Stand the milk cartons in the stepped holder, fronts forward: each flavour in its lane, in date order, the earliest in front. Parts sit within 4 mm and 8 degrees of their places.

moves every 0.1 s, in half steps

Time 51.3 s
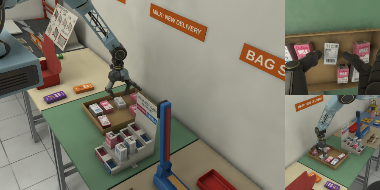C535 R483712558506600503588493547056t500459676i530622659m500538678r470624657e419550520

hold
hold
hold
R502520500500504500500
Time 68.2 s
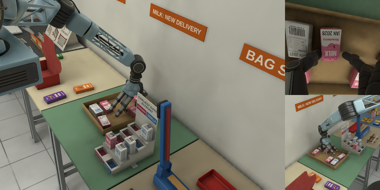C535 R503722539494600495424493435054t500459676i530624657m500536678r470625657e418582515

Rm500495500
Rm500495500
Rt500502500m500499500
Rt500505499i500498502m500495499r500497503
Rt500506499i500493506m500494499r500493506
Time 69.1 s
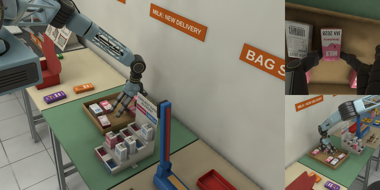C535 R503722539494600495424493435043t500462676i530615665m500529678r470615665e418582515

R500476500i500493505r500492505
R498456500i500493504r500493504
R500440500i500493504r500495503
R502426500i500495503r500494503
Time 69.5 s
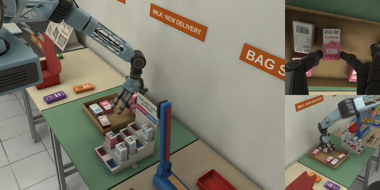C535 R503714538495600496424493435043t500463676i530605671m500528678r470606671e416576517

R500420500i500495502r500494503
R500422500
R500432498i500497501r500496502
R500460500i500498501
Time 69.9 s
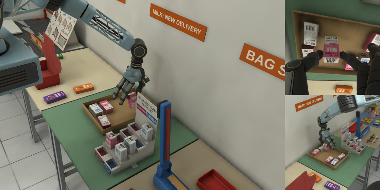C535 R503699539495600496424493435042t500463676i530600674m500528678r470601673e412564520

R500486500
hold
hold
R492492486504510502500t500507499m500491498
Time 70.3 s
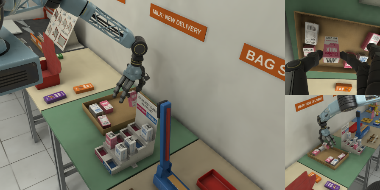C535 R503696539494600495424493436042t500463676i530599674m500528678r470599674e412563520

R484484472508520504500t500509498i500499501m500488497r500498501
R478476462510528506500i500498501m500487496
R476474458510532506500t500509498i500497501m500486496r500497501e494458504
R474476456512534506500i500497501e494458504
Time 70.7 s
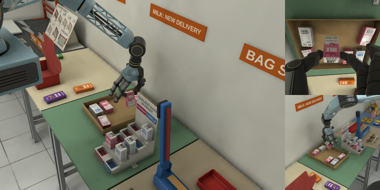C535 R498692532491600504413494450041t500464676i530597675m500528678r470597675e411555521

R472476454514534506500r500498501e496452502
R472474452514534506500e500454502
R476472454514534504500
R476482450512534504500
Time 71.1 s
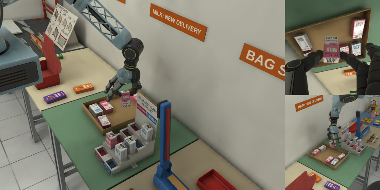C535 R493687524490598515405495470041t500464676i530595676m500528678r470595676e410546521

R478478452512534504500
R478476450514534502500
R480476450514534500500
R480480450514534500500
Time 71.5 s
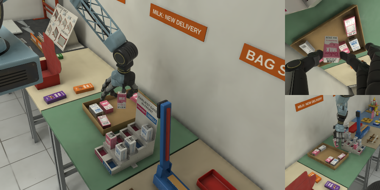C535 R488682512496596529400496498041t500464676i530595676m500528678r470595676e411537521

R484480452514534500500e500482498
R490482450514534498500e502488498
R496482448514534496500e512492496
R504482446514532496500e516496498
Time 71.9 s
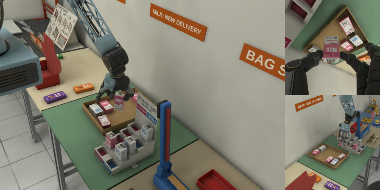C535 R485678502506592539403497523041t500464676i530595676m500528678r470595676e411534520

R510484446514532496500
R518486446514534496500
R522488446514534494500
R526492448512534492500
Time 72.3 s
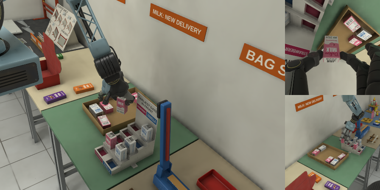C535 R489675491520587545411496546041t500464676i530595676m500528678r470595676e417534520

R528494450512534492500
R530498452512534492500
R534504454512534490500e522534498
R534512460512532490500e518538500
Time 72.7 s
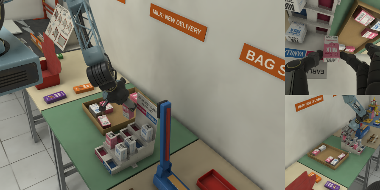C535 R496675481537582545426497567041t500464676i530595676m500528678r470595676e423539519

R530522468510528490500e520542498
R524534480506520492500
R514540488502512496500
R506528494502506498500
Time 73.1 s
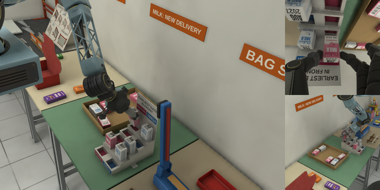C535 R501681476547577542437497577041t500464676i530595676m500528678r470595676e427547519

hold
hold
hold
R502504504502500494500
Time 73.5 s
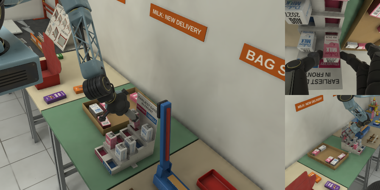C535 R502682476548577542437496578041t500464676i530595676m500528678r470595676e427549519

R506508508506500490500
R504512506
R502514502
R500520500502500500500
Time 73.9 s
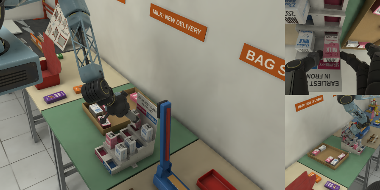C535 R503685477551573544437497578041t500464676i530595676m500528678r470595676e426553519

R498522498
R494516496
R494506496498500500500
R502506502492500510500
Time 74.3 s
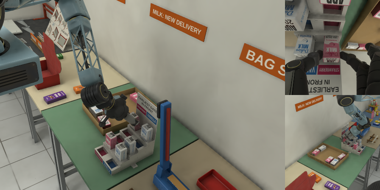C535 R502688476551574544437497578041t500464676i530595676m500528678r470595676e426557519

R514510512486500520500
R524514516480500526500
R524512514480500526500
R514504508488500518500
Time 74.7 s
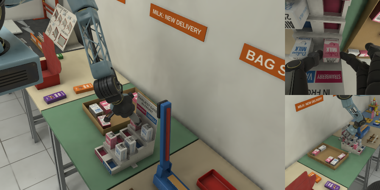C535 R505691479540584536438496578041t500464676i530595676m500528678r470595676e434545517

R506500504
R500500500498500502500
hold
hold
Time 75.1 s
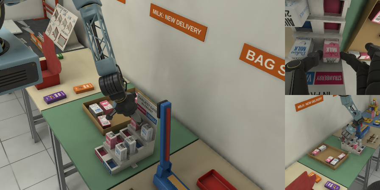C535 R506692479536587533438496578041t500464676i530595676m500528678r470595676e436543516

R500498500t500507499m500490497
Rt500502499m500496499
R502498498t500499500m500501500
R504496496
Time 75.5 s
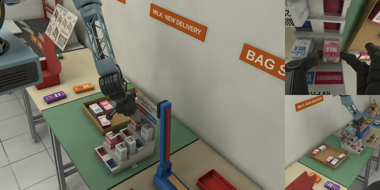C535 R506692479535588533438496578043t500462676i530595676m500529678r470595676e436542516

R504488494t500499500m500501500
R502478494t500499500
R498460498500496500500t500497500m500502500e490466502
R492446506498492502500t500495500i500510495m500507500r500510495
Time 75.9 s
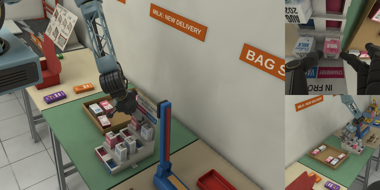C535 R506687478535587533437496578046t500461676i530595676m500531678r470595676e436539516

R480452516496484504500t500496500i500519489m500508500r500519490
R468468526494474506500t500499500i500520488m500506500r500520488
R456484538492468508500t500501500i500518488r500515490
R450494546492464510500i500511492r500510491
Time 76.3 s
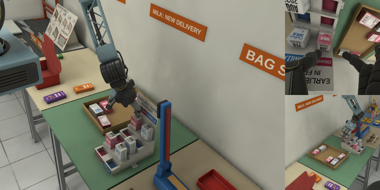C535 R501680482528590535427496568057t500458676i530614665m500538678r470614666e432529516

R446504552492464510500i500508494r500511491e464486506
R448508554492464508500t500501500r500509492
R450514558490464508500
R454516558490464508500i500501499
